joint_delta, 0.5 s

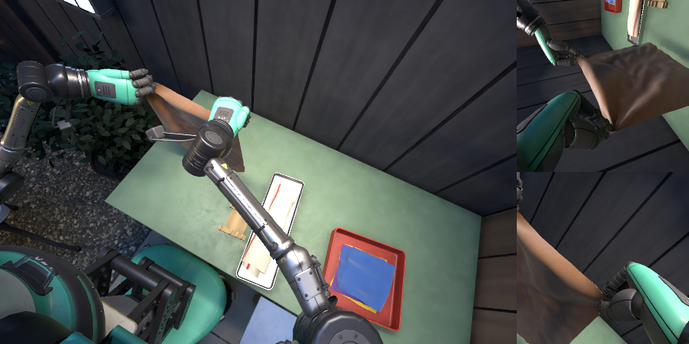R joints 90 55 -82 122 39 -62 64, 539 -97 1080, 36 9 -93, 90 24 37, 0, tips 14 41 125, 20 51 126, 4 47 125, -12 47 122, -27 49 110. L joints 27 32 -11 125 -131 68 111, 537 147 1080, 85 7 -53, -9 100 -1, 0, tips 11 -44 124, 23 -46 124, 4 -51 127, -13 -47 122, -28 -48 109. Torso joints 287. Base. Camera 238 -305 1560, 41 15 -90, 45 -89 5

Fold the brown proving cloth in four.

R508447502406557506444500t504523490i499485494m501493497r500500500l500500500 L533488484435504474461501t506479491i497511495m501510495l500500500 B500500500
